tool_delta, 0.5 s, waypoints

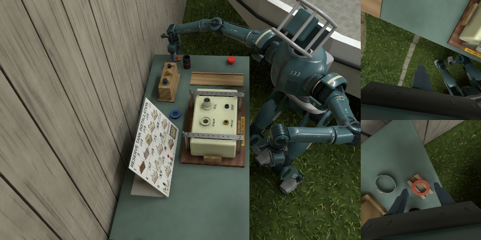R -150 1561 1804, 1 100 0, 38 -1 93, 66. L 291 1302 793, 0 100 0, -4 0 100, 0. Base. Camera 1593, -6 78 63, 100 8 0

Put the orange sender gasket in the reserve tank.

R500499507500500500477 L500500500500500500501
